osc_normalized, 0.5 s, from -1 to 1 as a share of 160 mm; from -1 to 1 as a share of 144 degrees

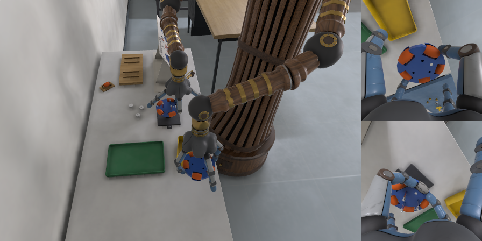R 600 -82 78, 0 0 -100, 65 76 0, 41, tips 0 -31 162, 145 0 158, 0 30 162, -146 0 158. L 821 245 147, 5 11 -99, -92 38 -1, 115, tips 0 68 179, 115 0 177, -1 -67 178, -116 0 177. Base. Camera 1257 544 991, -49 -45 -75, -69 72 2

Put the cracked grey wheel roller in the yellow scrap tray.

[0.000, 0.000, 0.000, 0.000, 0.000, 0.000, 0.84, 0.000, 0.096, -0.049, -0.033, 0.000, 0.030, -0.002, -0.132, -0.076, 0.032, 0.000, 0.026, 0.001, 0.001, 0.002, 0.000, 0.000, 0.000, -0.02, 0.000, 0.000, 0.000, 0.000, 0.000, 0.000, 0.000, 0.000, 0.000, 0.000, 0.000, 0.000, 0.000, 0.000, 0.000]
